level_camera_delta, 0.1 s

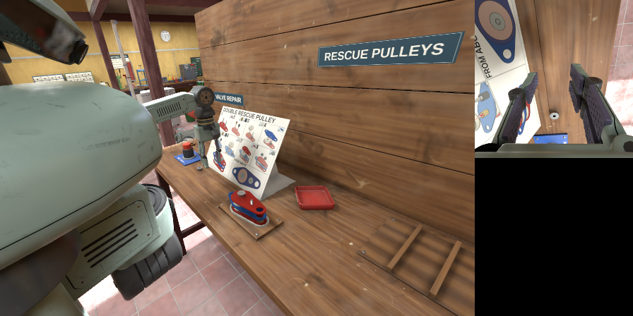R -131 352 750, 0 100 0, -86 0 -52, 46. Base. Camera 467, -4 42 91, 100 8 0

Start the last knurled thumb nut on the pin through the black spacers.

R471500547500481501500
